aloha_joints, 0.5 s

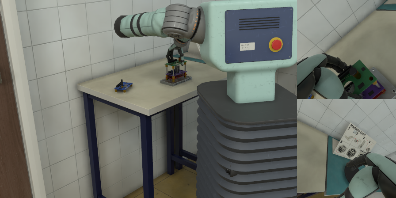R joints 119 67 -80 120 -126 98 -129, 466 -116 342, 0 0 -100, 100 0 0, 81, tips 13 -10 103, 18 89 104, 3 90 105. L joints 74 53 -74 117 80 -114 159, 498 151 94, 7 -14 -99, -80 -60 3, 51, tips 13 -8 105, 20 -72 105, 5 -71 105. Torso joints 233. Base. Camera -1173 511 563, 93 -12 -36, -14 -99 -3
[1.295, 0.925, -1.287, 2.049, 1.393, -1.992, 2.766, 0.64, 0.013, -0.008, 0.105, 0.020, -0.072, 0.105, 0.005, -0.071, 0.105, 2.077, 1.172, -1.395, 2.092, -2.207, 1.705, -2.253, 1.00, 0.013, -0.010, 0.103, 0.018, 0.089, 0.104, 0.003, 0.090, 0.105, 0.233, 0.000, 0.000, 0.000]

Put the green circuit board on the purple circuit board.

[1.278, 0.917, -1.294, 2.040, 1.364, -1.979, 2.763, 0.45, 0.013, -0.011, 0.105, 0.020, -0.070, 0.106, 0.005, -0.070, 0.105, 2.077, 1.172, -1.395, 2.092, -2.207, 1.706, -2.253, 1.00, 0.013, -0.010, 0.103, 0.018, 0.089, 0.104, 0.003, 0.090, 0.105, 0.233, 0.000, 0.000, 0.000]
